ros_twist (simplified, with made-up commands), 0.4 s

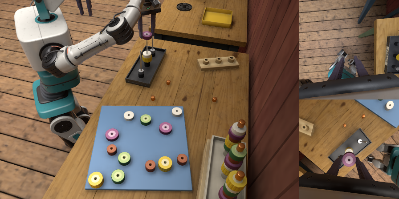R 516 -128 219, 0 0 -100, -100 7 0, 53. L 283 192 239, 1 0 -100, 79 -62 1, 40. Base. Camera 76 -1103 870, 29 62 -73, 91 -42 0

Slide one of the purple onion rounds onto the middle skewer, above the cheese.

right_twist: {linear: {x: 0.001, y: 0.002, z: -0.030}, angular: {x: 0.00, y: 0.00, z: 0.00}}
right_gripper: {position: 0.050}
left_twist: {linear: {x: 0.000, y: 0.000, z: 0.000}, angular: {x: 0.00, y: 0.00, z: 0.00}}
left_gripper: {position: 0.040}
cmd_vel: {linear: {x: 0.000, y: 0.000}, angular: {z: 0.000}}
